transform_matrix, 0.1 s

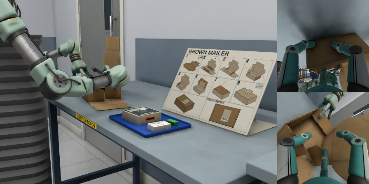R 477 26 898, -7 97 -24, 90 16 40, 70, tips 0 -43 146, 43 25 147, -28 24 145. L 417 255 843, 24 -40 -89, 86 51 0, 59, tips 0 35 146, 31 -16 146, -38 -20 146. Base. Camera 188 -1342 1125, 32 93 -20, 95 -32 0
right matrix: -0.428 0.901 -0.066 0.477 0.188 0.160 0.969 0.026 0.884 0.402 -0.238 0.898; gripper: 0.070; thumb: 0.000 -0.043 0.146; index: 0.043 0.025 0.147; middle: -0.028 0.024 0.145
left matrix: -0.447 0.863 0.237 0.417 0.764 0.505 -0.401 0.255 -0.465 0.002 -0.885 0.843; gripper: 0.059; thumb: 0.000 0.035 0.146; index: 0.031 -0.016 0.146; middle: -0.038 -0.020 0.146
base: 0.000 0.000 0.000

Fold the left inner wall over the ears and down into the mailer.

right matrix: -0.444 0.894 -0.065 0.476 0.191 0.165 0.968 0.024 0.875 0.417 -0.244 0.884; gripper: 0.083; thumb: 0.000 -0.050 0.146; middle: -0.042 0.025 0.147
left matrix: -0.444 0.858 0.259 0.417 0.778 0.512 -0.365 0.256 -0.446 0.040 -0.894 0.841; gripper: 0.040; thumb: 0.000 0.031 0.145; index: 0.024 -0.014 0.145; middle: -0.029 -0.017 0.145
